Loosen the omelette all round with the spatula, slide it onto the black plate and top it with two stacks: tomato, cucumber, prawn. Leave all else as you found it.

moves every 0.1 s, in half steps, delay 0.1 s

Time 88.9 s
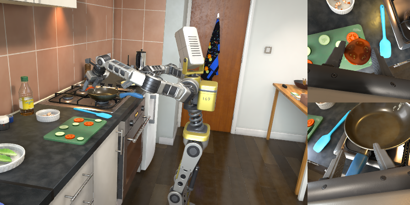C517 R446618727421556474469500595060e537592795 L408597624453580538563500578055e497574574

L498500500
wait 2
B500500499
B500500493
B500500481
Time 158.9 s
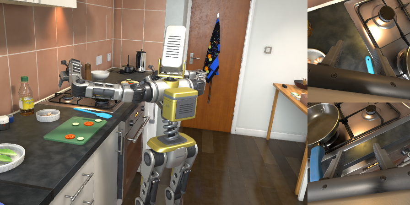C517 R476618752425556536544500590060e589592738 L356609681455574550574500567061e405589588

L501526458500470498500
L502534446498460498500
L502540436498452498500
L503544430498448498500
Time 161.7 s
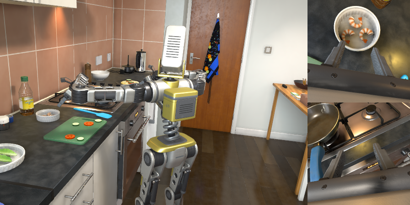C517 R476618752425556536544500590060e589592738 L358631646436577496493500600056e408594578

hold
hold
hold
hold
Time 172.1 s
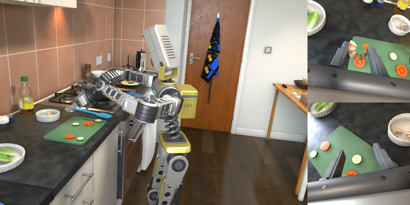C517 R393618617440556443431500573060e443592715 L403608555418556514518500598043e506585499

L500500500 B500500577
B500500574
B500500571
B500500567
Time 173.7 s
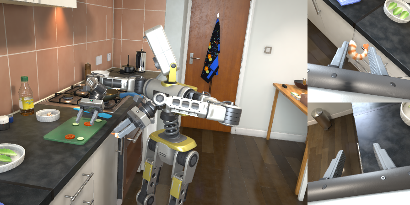C517 R423617539484556419402500519060e407592651 L467608494425556465458500591043e580585506

L498500500500500500500
hold
hold
hold
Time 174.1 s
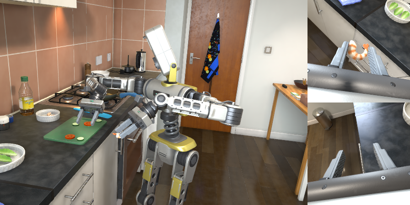C517 R423617538485556418402500519060e407592651 L467608493425556465457500591043e580585506

hold
R489502517502502500490
R475504538502504498500
R462506562502508498500
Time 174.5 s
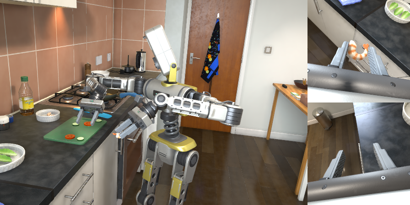C517 R421618541484557419402500520050e407593655 L467608493425556465457500590043e580585506

R453510577504510498500
R444510588506510498500
R439512596508510497500
R439512600508512497500
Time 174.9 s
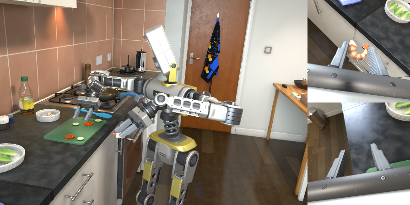C517 R410620558479559422404501527050e410594674 L467608493425556465458500591043e580585506

R439512600506512496500
R439512600506512496500
R437512600506512496500
R437512600508512497500
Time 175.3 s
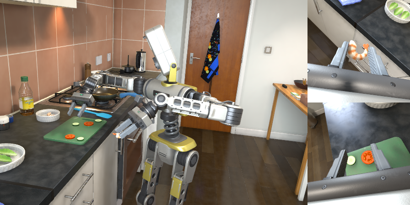C517 R397622580474564427407502535050e419595694 L467608493425556465458500591043e580585506

R437514600508512497500
R437512600506512498500
R437512600506512498500
R437512600508512497500e537506539
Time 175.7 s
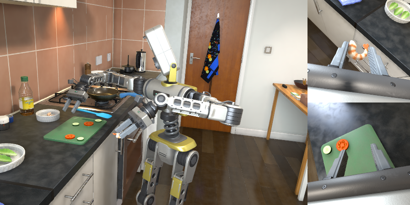C517 R383625602469568433410502544050e429595706 L467608493425556465457500591043e580585506

R437512600508512497500e534510530 Le500504498
R439512600506512496500
R439512598506512498500
R439514600508512497500
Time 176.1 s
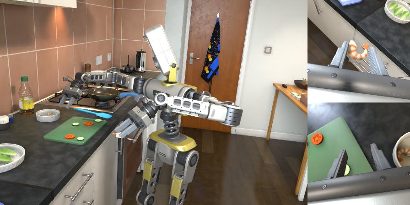C517 R369628624465572440414502552050e435596712 L467608493425556465457500591043e580586506

R437510598506512496500
R441512594506510498500
R450510585506510498500
R461508566506508498500
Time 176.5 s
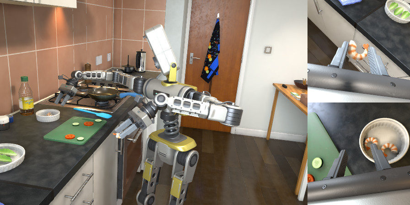C517 R356630645462575446419501558050e437596713 L467608493425556465457500591043e580586506

R471506546504506498500
R484502525
hold
R500500500
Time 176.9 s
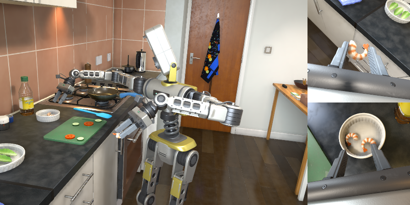C517 R351631653461577449421500561050e437595713 L467608493425556465457500590043e580586506

hold
hold
hold
R492508495510496495500
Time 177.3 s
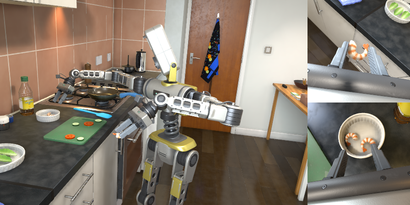C517 R351631653461577449421500561050e437595713 L467608493425556465457500590043e580586506

R484516493523492488500
R475526488533486480500
R471532488542482475500
R469534488546480471500
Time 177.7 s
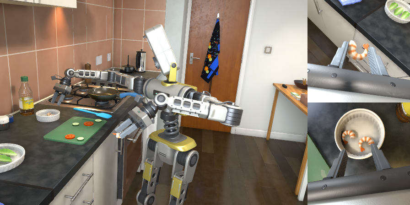C517 R347635651473589462416498554050e424594700 L467608493425556465457500590043e580586506

R471532488544482473500
R479530491534486478500
R484528495523490486500
R492528499512494495500
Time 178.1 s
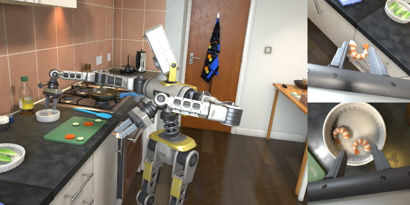C517 R341642649494599487410500543050e412594679 L467608493425556465457500590043e580586506

R498528500
R500528502
R500526502500502500500
R500520500
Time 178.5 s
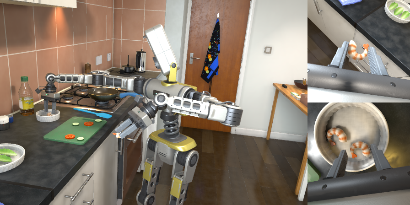C517 R341648649495599490409500542050e411596678 L467608493425556465457500590043e580586506

R498514498500500500497
R500508498500500500496
hold
R500500502500500500497
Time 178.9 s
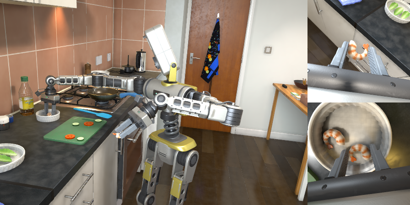C517 R341651649496599491409500542046e411596678 L467608493425556465457500590043e580586506

hold
hold
R500500498500500500497
hold
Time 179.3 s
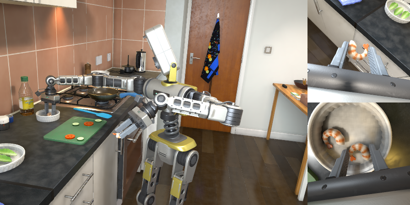C517 R341650649496599491409500542042e411596678 L467608493425556465457500590043e580586506

R500502500500500500497
R500492500
R500482500500500500497
R500464500
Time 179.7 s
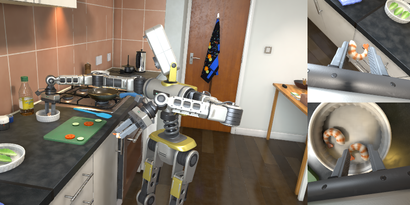C517 R341649649496599491409500542035e411596678 L467608493425556465457500590043e580586506

R500454500500500500497
R500458500
R500470500500500500497
R500484500
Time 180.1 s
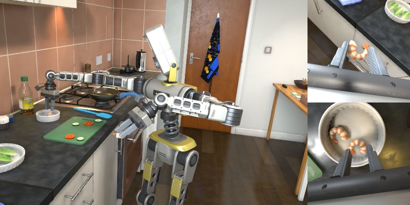C517 R341641649496599490409500542029e411593677 L467608493425556465457500590043e580586506

R500496500500500500497
hold
R500500500500500500497
R500500500
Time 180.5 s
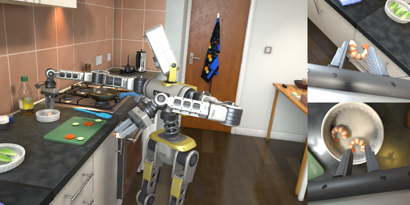C517 R341639649496599490409500542023e411593677 L467608493425556465457500590043e580586506

R500500500500500500497
hold
R500500500500500500497
hold
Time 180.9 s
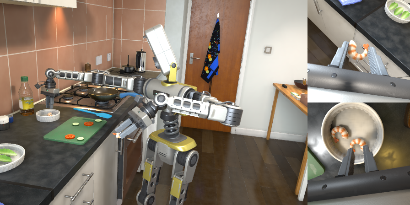C517 R341639649496599491409500542017e411593677 L467608493425556465457500590043e580586506

R500500500500500500497
hold
R500500500500500500497
hold
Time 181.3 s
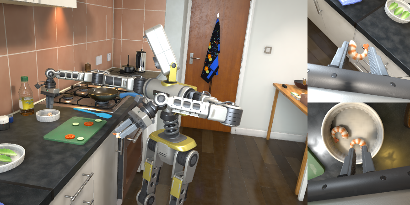C517 R341639649496599491409500542011e411593677 L467608493425556465457500590043e580586506

R500500500500500500497
hold
R500500500500500500497
hold
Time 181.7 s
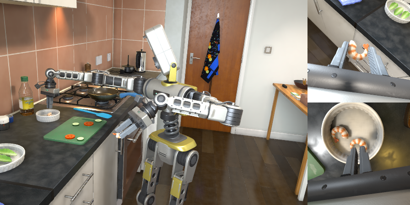C517 R341639649496599491409500542000e411593677 L467608493425556465457500590043e580586506

R500500500500500500540
R500500500500500500540
R500500500500500500540
R500500500500500500515
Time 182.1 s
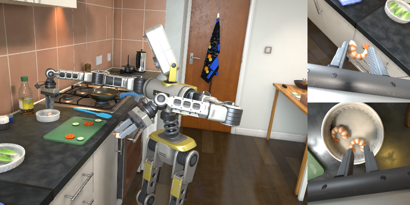C517 R341639649496599491409500542047e411593677 L467608493425556465457500590043e580586506

hold
hold
hold
R500508500496500502500
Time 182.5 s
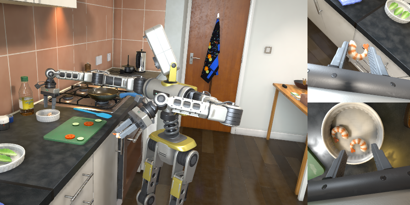C517 R341639649496599491409500542052e411593677 L467608493425556465457500590043e580586506

R500520498492498503500
R502528498490498505500
R504532496488500505500
R502530498492500503500
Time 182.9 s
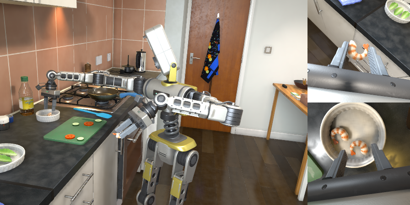C517 R341644649493599485409500541052e413595682 L467608493425556465457500591043e580586506

R500526498496500502500
R500522498498500502500
R500520500
R500514502
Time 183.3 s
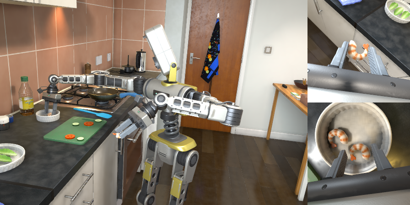C517 R341649648491598481409500541052e414597684 L467608493425556465457500590043e580586506

R500510500
R500506500
hold
hold
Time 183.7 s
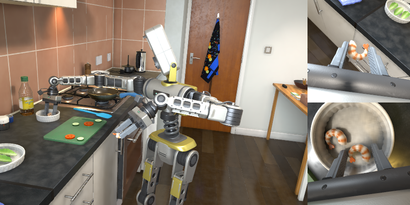C517 R341651648491598481409500541052e414597684 L467608493425556465457500590043e580586506

hold
hold
hold
hold
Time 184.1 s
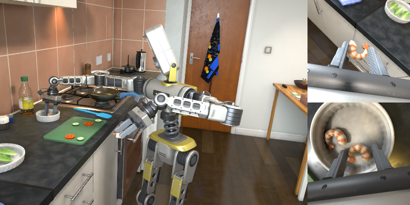C517 R341651648491598481409500541052e414597684 L467608493425556465457500590043e580586506

hold
R500502502504498498500
R502502504510498495497
hold
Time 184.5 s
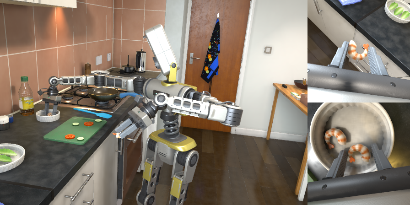C517 R341652649492598483409500541052e413597682 L467608493425556465457500590043e580586506

R500500500502500498497
hold
R500500500500500500497
hold
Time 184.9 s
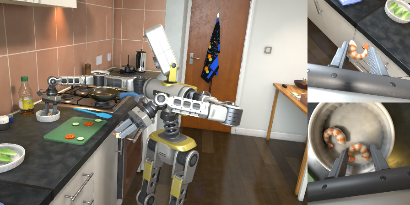C517 R341652649494599485409500541044e413597681 L467608493425556465457500590043e580586506

hold
R500494500
R500486500500500500497
R500474500500500500496
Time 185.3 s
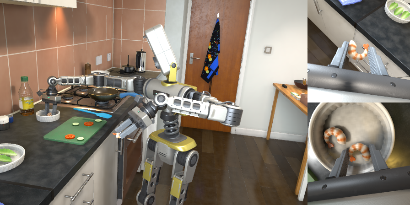C517 R341651649494599486409500541043e413597681 L467608493425556465457500590043e580586506

R500468500
R500464500
R500466500
R500472500500500500496
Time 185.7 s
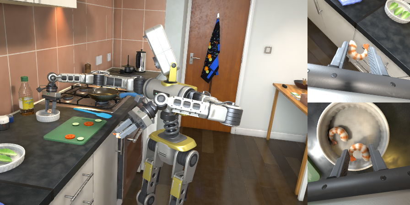C517 R341644649494599486409500541041e413595681 L467608493425556465457500590043e580586506

R500482500500500500509
R500490500
R500496498500500500497
R500500498500500500509
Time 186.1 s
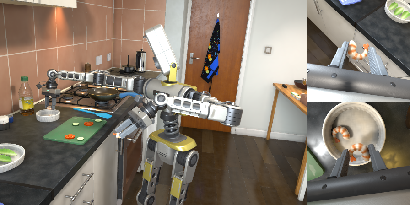C517 R341640649494599486409500541041e412594681 L467608493425556465457500590043e580586506

hold
hold
hold
hold
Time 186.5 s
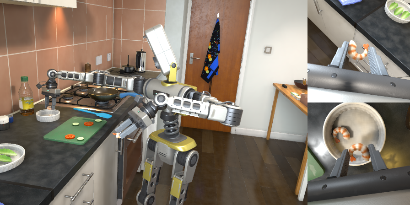C517 R341640649494599486409500541041e412594681 L467608493425556465457500590043e580586506

R511492485
R522482465498502502500
R534470442496502502500e509488515
R543464427496502502500
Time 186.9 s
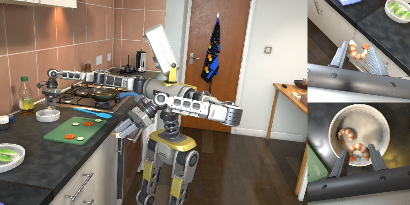C517 R345638644493599485409500542041e413593683 L467608493425556465457500590043e580586506

R552462413496504502500
R558464408494504504500
R559464404492504503500
R559464404492504501500
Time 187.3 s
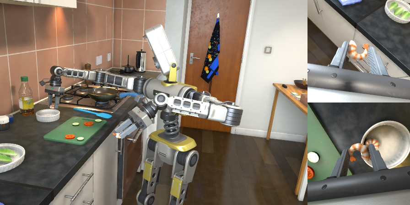C517 R357630625490598481410499544041e413591683 L467608493425556465457500590043e580586506

R559464402494504502500
R559464402494504504500
R561466404494504504500e487480457
R561466404494504502500
